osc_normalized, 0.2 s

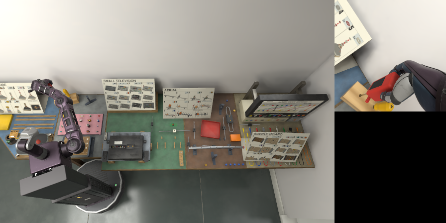R 684 -5 1034, -1 -8 -100, 100 -6 0, 36, tips 12 15 104, 18 63 105, 3 64 105, -11 65 102, -23 59 92. Base. Camera -486 -550 2472, 40 -17 -90, -36 -93 1

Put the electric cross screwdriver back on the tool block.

[-0.004, -0.001, -0.018, 0.000, 0.000, 0.000, 0.48, 0.000, 0.000, 0.000, 0.000, 0.000, 0.000, 0.000, 0.000, 0.000, 0.000, 0.000, 0.000, 0.000, 0.000, 0.000, 0.000, 0.000, 0.000]
